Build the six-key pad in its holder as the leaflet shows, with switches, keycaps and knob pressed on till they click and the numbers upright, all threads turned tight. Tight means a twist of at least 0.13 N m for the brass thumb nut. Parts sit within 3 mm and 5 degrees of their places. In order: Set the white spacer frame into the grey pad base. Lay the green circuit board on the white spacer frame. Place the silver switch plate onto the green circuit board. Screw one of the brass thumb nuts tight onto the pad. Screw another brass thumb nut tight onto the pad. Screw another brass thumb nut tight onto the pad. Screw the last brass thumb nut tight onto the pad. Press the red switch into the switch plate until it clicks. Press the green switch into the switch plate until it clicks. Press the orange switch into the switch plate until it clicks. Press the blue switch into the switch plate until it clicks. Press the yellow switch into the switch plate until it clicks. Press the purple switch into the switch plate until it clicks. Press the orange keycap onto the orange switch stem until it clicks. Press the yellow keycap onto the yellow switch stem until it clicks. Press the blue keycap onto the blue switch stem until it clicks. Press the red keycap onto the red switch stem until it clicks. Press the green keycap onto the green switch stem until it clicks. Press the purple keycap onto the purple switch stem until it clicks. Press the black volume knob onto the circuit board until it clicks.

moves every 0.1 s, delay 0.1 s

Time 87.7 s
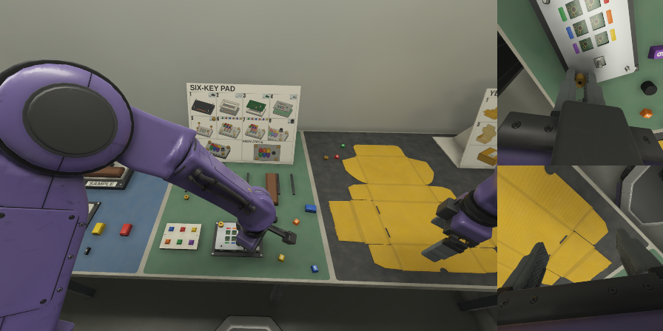C548 R611623300500600500434500424094e630595222 L503652306500600500571500570016e453530293

L500500501500580500500
L500500500500580500500e466527523
L500500500500580500500
L500500500499580500500e470530518
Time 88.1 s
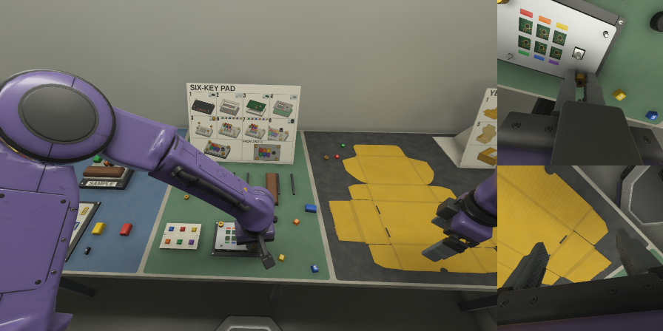C548 R611623300500600500434500424094e630594223 L503652306499600500600501501016e446536299

L500500500499580500500
L500500500499580500500e475529513
L500500500500580499500
L500500500500580499500e479529510
